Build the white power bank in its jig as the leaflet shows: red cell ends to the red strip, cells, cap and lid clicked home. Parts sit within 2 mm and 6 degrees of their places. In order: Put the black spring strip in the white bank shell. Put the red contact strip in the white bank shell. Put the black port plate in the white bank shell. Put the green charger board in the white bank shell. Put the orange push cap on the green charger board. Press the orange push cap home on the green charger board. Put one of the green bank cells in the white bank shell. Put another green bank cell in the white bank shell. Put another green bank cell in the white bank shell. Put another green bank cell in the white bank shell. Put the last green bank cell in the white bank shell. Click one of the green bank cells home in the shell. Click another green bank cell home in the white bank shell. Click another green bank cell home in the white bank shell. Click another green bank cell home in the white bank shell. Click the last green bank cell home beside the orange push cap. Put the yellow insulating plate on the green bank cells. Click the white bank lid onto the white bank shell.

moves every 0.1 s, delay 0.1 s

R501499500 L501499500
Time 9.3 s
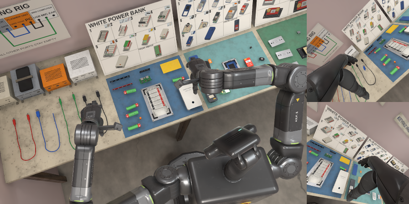C571 R535740363500600500484500599096t515488623i521606624m504606625r487607622l472604602e617708348 L442756324500600500516500401096t515512623i521394624m504394625r487393622l472396602e442729225

B501503506
B502512521
B503522538
B504528549
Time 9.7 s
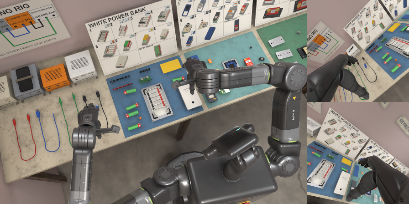C571 R525740361500600500478500598096t515488623i521606624m504606625r487607622l472604602e606708351 L434756317499600500522500402096t515512623i521394624m504394625r487393622l472396602e439729218

B504529551
B504524544
B502514527
hold
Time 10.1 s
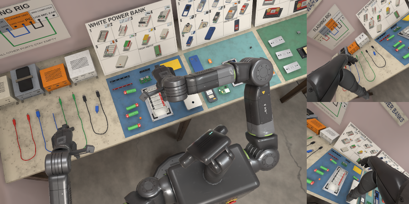C571 R499740354501600500466500594096t515488623i521606624m504606625r487607622l472604602e584708355 L415757299501600500534500406096t515512623i521394624m504394625r487393622l472396602e435729202

hold
hold
hold
hold
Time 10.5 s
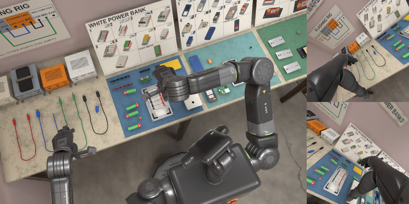C571 R502740354500600500466500594096t515488623i521606624m504606625r487607622l472604602e584708355 L418756299500600500534500406096t515512623i521394624m504394625r487393622l472396602e435729201

hold
hold
hold
hold
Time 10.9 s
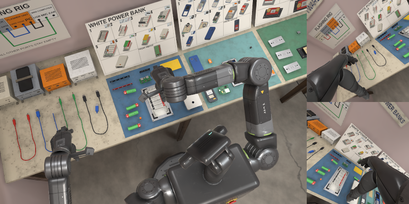C571 R501740354500600500466500594096t515488623i521606624m504606625r487607622l472604602e584708355 L417756299500600500534500406096t515512623i521394624m504394625r487393622l472396602e435729201

hold
hold
hold
Li501500500r500507501l500501500
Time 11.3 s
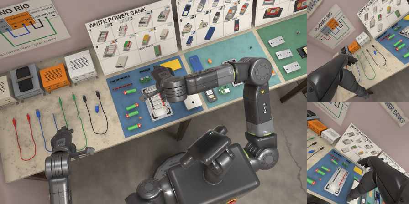C571 R501740354500600500466500594096t515488623i521606624m504606625r487607622l472604602e584708355 L417757299500600500534500406096t515512623i521394624m504394625r487393622l472396602e435729201

Li502500500m501500500r500533498l502518507
Lm502500500r502561474l505549500
Li502500500r502555453l507563475
Lr504532452l505544455
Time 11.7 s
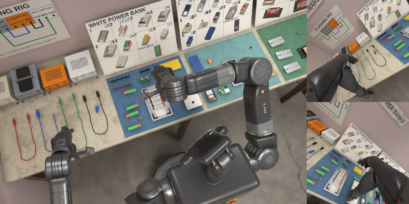C571 R501740354500600500466500594096t515488623i521606624m504606625r487607622l472604602e584708355 L417756299500600500534500406096t515512623i523395624m506394625r490457587l477456593e435729201

Lr502506471l503516461
Lr500501491l501501481
Lr500500494l501500493
Rm500499500 Ll501500495
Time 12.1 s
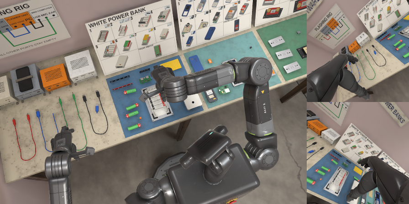C571 R501740354500600500466500594096t515488623i521606624m504606625r487607622l472604602e584708355 L417756299500600500534500406096t515512623i524395624m506394625r490460569l479462563e435729201

Ri498500500m500488501r500494501l500499500 Lr500500498l501500498
Ri496500500m500457488r500467498l502482507 Lr500500499l500500499
Ri495500500m501442464r502438474l505451500
Rm502455454r502444453l507437475
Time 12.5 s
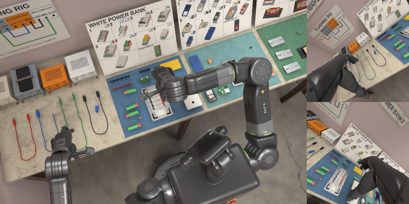C571 R501740354500600500466500594082t515488623i517606624m504564613r487571618l474583609e584708355 L417756299500600500534500406096t515512623i524395624m506394625r490460566l479461560e435729201

Ri498500500m502479465r503468451l505456455
Rm501495485r502493472l503483458
Rm501498493l500499479
Rm500500495r500500498l501500496
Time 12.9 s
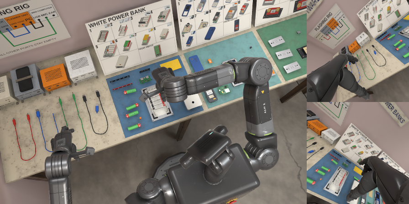C571 R501740354500600500466500594072t515488623i516605624m506543578r490540570l478538562e584708355 L417756299500600500534500406096t515512623i524395624m506394625r490460566l479461560e435729201

Rr500501496l501501498
R501501499498500501500
R501503497496501502500l500500498e501501501
R501506495493502504500l500500499e505500501
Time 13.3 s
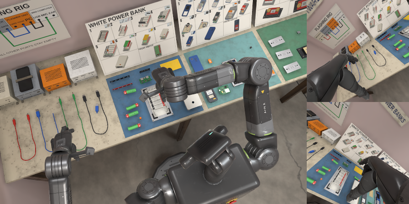C571 R501741353499600497466502594072t515488623i516605624m506544574r490540567l479539560e585708355 L417756299500600500534500406096t515512623i524395624m506394625r490460566l479461560e435729201

R501509493489503505500e506501502
R501511490485504506500e509502503
R501513487481506508500e512503504
R501513484478508509500e514504505
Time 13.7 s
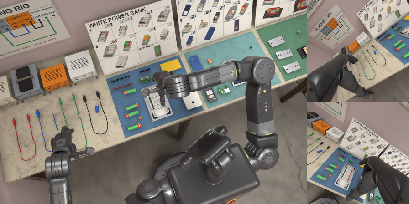C571 R501745348490597479471518594072t515488623i516605624m506544574r490541566l479539560e589709356 L417757299500600500534500406096t515512623i524395624m506394625r490460566l479461560e435729201

R501512481474510510500e517504505
R501510478469513511500e519504505
R500506477465516511500e521505505
R500501478462520511500e522508506
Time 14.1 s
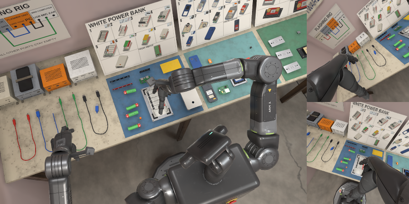C571 R500749339470578445482552584072t515488623i516605624m506544574r490541566l479539560e596710358 L417756299500600500534500406096t515512623i524395624m506394625r490460566l479461560e435729201

R499496479458524510500e524508505
R499489483454527509500e526508504
R498483490451530508500e527510504
R498479499447533506500e529511503
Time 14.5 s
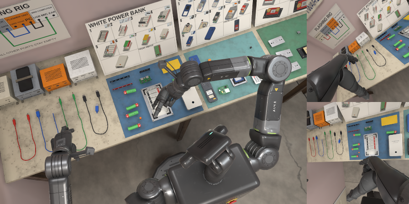C571 R497744331438531428497591542072t515488623i516606624m506544574r490541566l479539560e607714360 L417756299500600500534500406096t515512623i524395624m506394625r490460566l479461560e435729201

R498477509445535504500e529513503
R499476521442537502500e529512501
R502479533440539501500e531514500
R506485545438539499500e532516499
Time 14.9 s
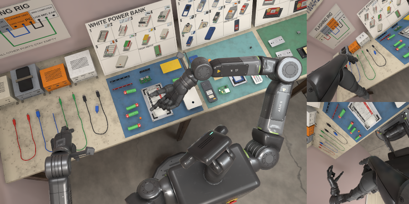C571 R495733340408482466495594465072t515488623i516606624m506544574r490541566l479539560e619718361 L417756299500600500534500406096t515512623i524395624m506394625r490460566l479461560e435729201

R511493554437539498500e532515497
R517503559437538498500e531516496
R523514561437538498500e529516495
R529526560437538497500e528516494
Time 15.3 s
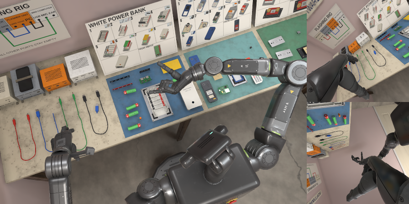C571 R501734366408487537461535415072t515488623i516606624m506544574r490541566l479539560e631725359 L417756299500600500534500406096t515512623i524395624m506394625r490460566l479461560e435729201

R534536555439536497500e525515493
R538544548441535498500
R541549539444534498500
R543552529447532497500e523511490
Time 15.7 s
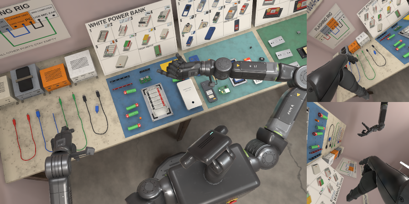C571 R516753387436538567423473442072t515488623i516606624m506544574r490541566l479539560e641730356 L417757299500600500534500406096t515512623i524395624m506394625r490460566l479461560e435729201

R543552519451530497500e520513491
R542552509454528497500e519514491
R539548503459526497500e516510491
R535543497464524497500e512507492
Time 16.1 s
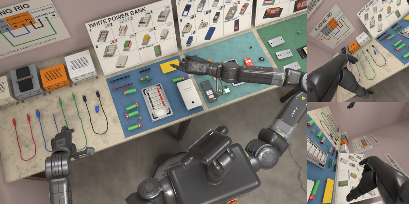C571 R534776391463580548410457502072t515488623i516606624m506544574r490541566l479539560e649735352 L417756299500600500534500406096t515512623i524395624m506394625r490460566l479461560e435729201

R530536493469521497500e510506493
R526530490473517497500
R521524490478514497500
R516518492484510498500
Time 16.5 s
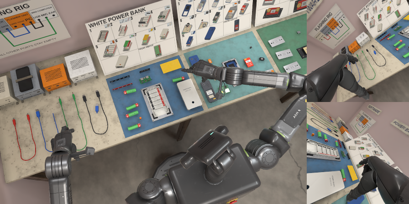C571 R545789387475594521414468540072t515488623i516606624m506544574r490541566l479539560e654738349 L417756299500600500534500406096t515512623i524395624m506394625r490460566l479461560e435729201

R510512494489507498500
R506506497
R502501499498501500500
hold
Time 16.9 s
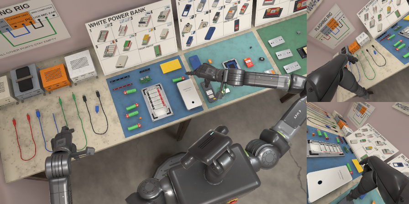C571 R548793385477597513416474548072t515488623i516606624m506544574r490541566l479539560e655739348 L417756299500600500534500406096t515512623i524395624m506394625r490460566l479461560e435729201

R500499500500500500500
hold
hold
L500500501
L499502503501499499500
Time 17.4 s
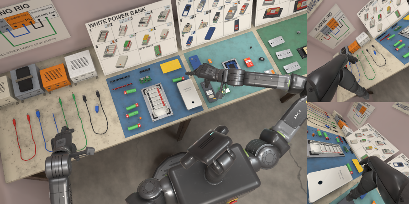C571 R548793385478597513416474548072t515488623i516606624m506544574r490541566l479539560e655739348 L417757299500600500534500406096t515512623i524395624m506394625r490460566l479461560e435729201

L498505506502499497500e494510503
L496509510503498494500e488518508
L494514515503498492500e484522512
L494518520504497491500e482524516
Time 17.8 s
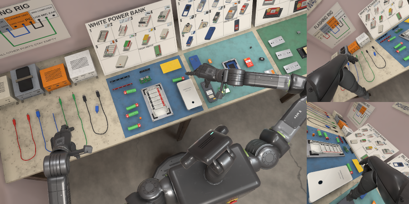C571 R548793385478597513416474548072t515488623i516606624m506544574r490541566l479539560e655739348 L416760303507600504537501407096t515512623i524395624m506394625r490460566l479461560e431735204

L496521526504498490500e480527520
L499523532503498490500e478529526
L502526539502498489500e477528533
L507527546502499489500e477528539
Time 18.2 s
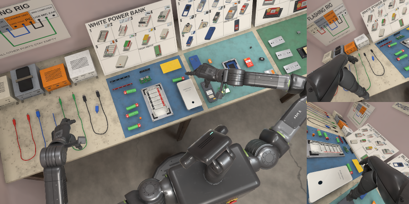C571 R548793385478597513416474548072t515488623i516606624m506544574r490541566l479539560e655739348 L415770315522597508539499408096t515512623i524395624m506394625r490460566l479461560e422746214

L513528552501500490500
L519526555499501492500
L526525558498501494500e484517557
L531521560497502497500e489508560
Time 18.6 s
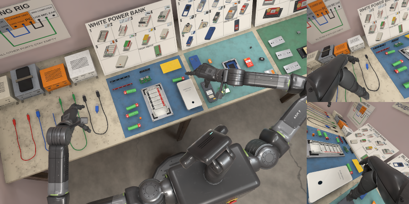C571 R548793385478597513416474548072t515488623i516606624m506544574r490541566l479539560e655739348 L422781337535594507538493408096t515512623i524395624m506394625r490460566l479461560e415756235

L535515559497502501500e494500563
L537513556497502503500e499495564
L538510553497502506500e503490560
L536506548498502508500e508483558
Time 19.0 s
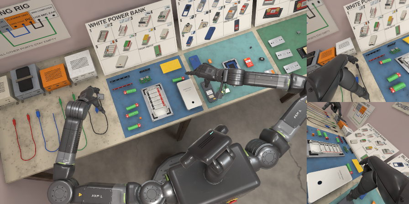C571 R548793385478597513416474548072t515488623i516606624m506544574r490541566l479539560e655739348 L436787360532595501535489407096t515512623i524395624m506394625r490460566l479461560e414754261

L534503544498502510500e512480555
L530499539499502512500e515477549
L526498533500501512500e516478542
L521495528501501512500e517476535
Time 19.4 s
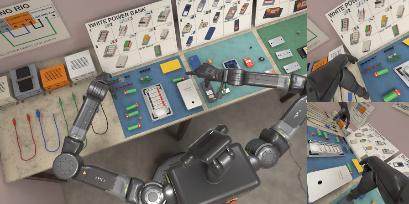C571 R548793385478597513416474548072t515488623i516606624m506544574r490541566l479539560e655739348 L448788377517598498534492406096t515512623i524395624m506394625r490460566l479461560e419745281

L517495523501500511500e517478530
L513494519502500510500e515481523
L510495514502500508500e512487517
L506495509501500506500e509491512
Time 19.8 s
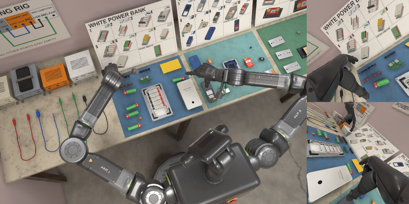C571 R548793385478597513416474548072t515488623i516606624m506544574r490541566l479539560e655739348 L453787386503600500534498406096t515512623i524395624m506394625r490460566l479461560e425738291

R500499499 L503496504501500504500e506492507
L501498501e503497504
hold
hold
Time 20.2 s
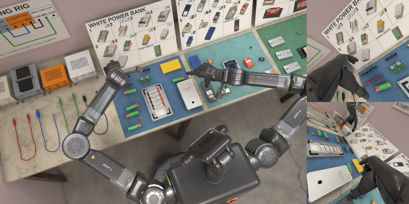C571 R548793385477597513416474548072t515488623i516606624m506544574r490541566l479539560e655739348 L454786387500600500534500406096t515512623i524395624m506394625r490460566l479461560e427736292

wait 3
L500498498
hold
L500498498
hold
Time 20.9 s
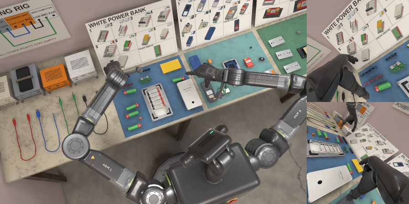C571 R548793385478597513416474548072t515488623i516606624m506544574r490541566l479539560e655739348 L454786387500600500534500406096t515512623i524395624m506394625r490460566l479461560e426736292

hold
Rt500503501i500498501 L499501501t500497501i500506501m500503500
Rt500505501i500496501 L498504504t500492501i500511501m500508500
L496513511t500488501i500514501m500512500
Rt500505501i500495501 L494521517t500489500i500512500m500512500
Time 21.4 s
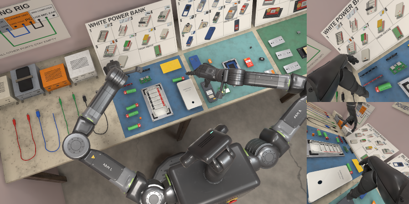C571 R548793385478597513416474548065t515493624i516601625m506544574r490541566l479539560e655739348 L453789390500600500534500406082t515502624i524408626m506404625r490460566l479461560e427737294

Rt500506502i500492502r500500499 L493531519t500489500i500511500m500512500
Rt500502500i500497500 L494535516500500500500t500487500i500511500m500512500
Rt500505501i500495501m500500499 L495534510t500486500i500511500m500512500e505515511
Rt500509501i500491501m500500497r500500497l500500498 L498527504t500488500i500511500m500512500e503511506
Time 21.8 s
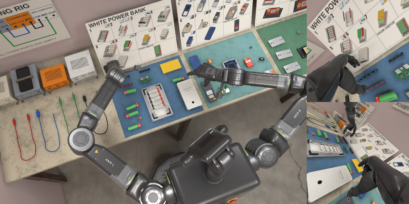C571 R548793385478597513416474548058t515497625i516596626m506544574r490540566l479539560e655739348 L451802396500600499534499406056t515489624i524420626m506417625r490460566l479461560e429744299

Rt499498499i499502499m500500501r499500500l500499500 L499517500t500489500i500512500m500512500e501507503
Rt500496499m500500501r500500501l500500501 L500509499t500490500i500506500m500511500
Rr500500502l500500501 L500503499t500492500i500505500m500505500
Ri500503500 Lt500497500m500504500
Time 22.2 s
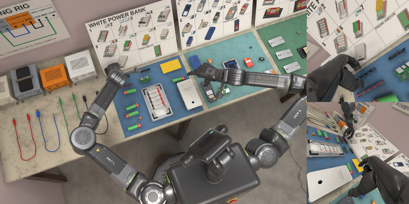C571 R548793385477597513416474548060t515496625i515598625m506544574r490540566l479539560e655739348 L450807396500600500534500406031t515476624i524430626m506430625r490460566l479461560e430746300

Lt500501500m500501500
Lt500495499i499504499m500504499r500500499l500499499
Lt500498500i500500499m500501500r500499500
Lt500496499i500502499m500502499
